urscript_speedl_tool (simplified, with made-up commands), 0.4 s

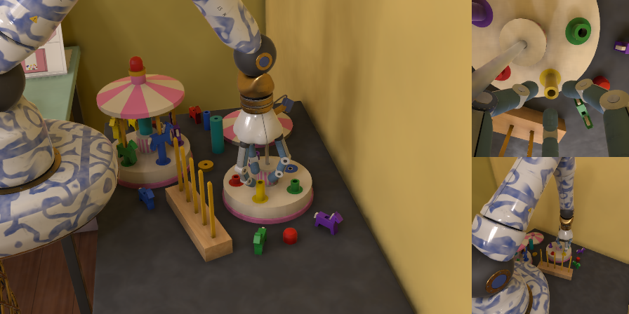R 17 662 948, 1 100 -1, 32 -1 -95, 31, tips 0 -24 147, 20 11 147, -20 12 146. Base. Camera 759, -2 55 84, 100 4 0

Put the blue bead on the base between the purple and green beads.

speedl(in_tool([-0.001, -0.025, -0.181, 0.00, 0.00, -0.12]), a=5)
rq_move(196)
set_thumb([0.000, 0.000, 0.000])
set_index([0.000, 0.000, 0.000])
set_middle([0.000, 0.000, 0.000])
set_base([0.000, 0.000, 0.000])
